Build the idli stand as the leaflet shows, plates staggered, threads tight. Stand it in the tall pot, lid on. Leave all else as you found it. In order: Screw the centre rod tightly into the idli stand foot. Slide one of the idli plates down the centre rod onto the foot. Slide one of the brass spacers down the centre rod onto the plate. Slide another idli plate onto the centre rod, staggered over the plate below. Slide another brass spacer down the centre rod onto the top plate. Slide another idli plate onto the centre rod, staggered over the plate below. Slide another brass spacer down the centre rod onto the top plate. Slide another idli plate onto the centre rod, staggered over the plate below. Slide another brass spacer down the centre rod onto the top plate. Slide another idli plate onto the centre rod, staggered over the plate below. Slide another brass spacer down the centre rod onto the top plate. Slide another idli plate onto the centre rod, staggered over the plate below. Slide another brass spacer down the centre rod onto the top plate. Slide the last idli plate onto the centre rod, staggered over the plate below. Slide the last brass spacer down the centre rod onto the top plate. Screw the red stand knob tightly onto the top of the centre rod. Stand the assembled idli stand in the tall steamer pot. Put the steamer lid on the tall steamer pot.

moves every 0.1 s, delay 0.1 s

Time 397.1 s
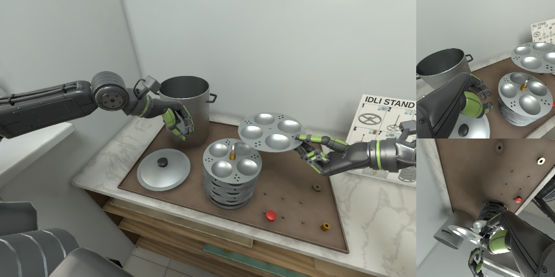C543 R559578331422494563496600504000t514541624i524551624m507552625r490543555l478542550e614597239 L482587348546587481461500408012t515467625i524440625m506440625r490460566l478461559e385550296

hold
Ri497483492m498485492
hold
hold
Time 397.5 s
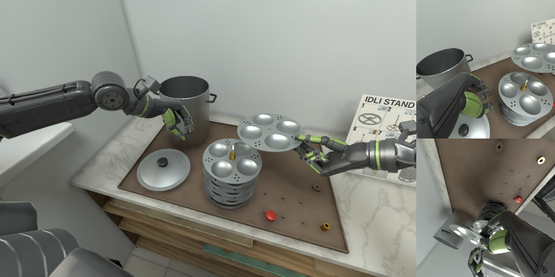C543 R559578331422494563495600503000t515541624i524551625m507552625r490543555l478542550e613597239 L482587348546587481461500408012t515467625i524440625m506440625r490460566l478461559e384550296

Ri495482490
hold
R499499499
R493499497i498484492
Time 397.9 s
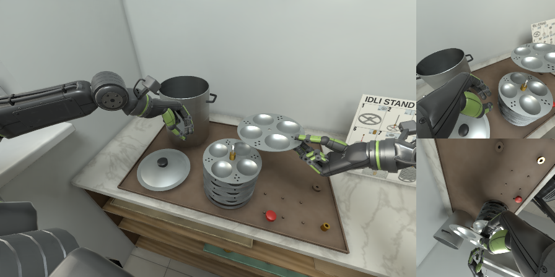C543 R559578331422494563495600503000t515541624i521552624m507552625r490543555l478542550e613597239 L482587348546587481461500408012t515467625i524440625m506440625r490460566l478461559e384550296

R486498494
R476498491
R467499488
R465499488
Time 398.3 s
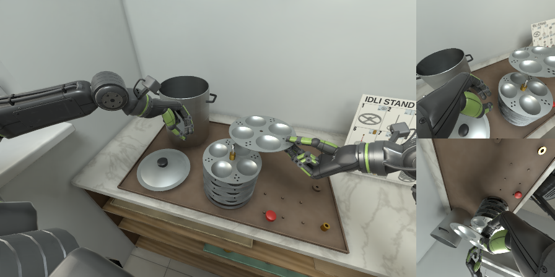C543 R551578329423494563496600503000t515541624i520552624m507552625r490543555l478542550e612598240 L482587348546587481461500408012t515467625i524440625m506440625r490460566l478461559e384550296

R468500489
R473502490
R479504492
R485503494
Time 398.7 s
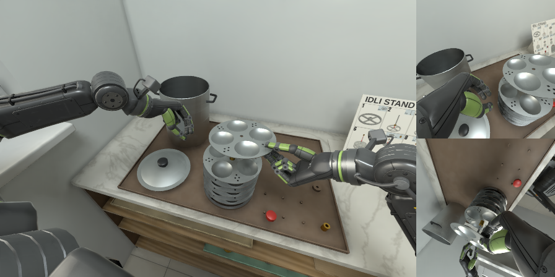C543 R538579325423494563495600503000t515541624i520552625m507552625r490543555l478542550e609600243 L482587349546587481461500408012t515467625i524440625m506440625r490460566l478461559e385550296

R491503495
R496501497
Rt506537478
hold
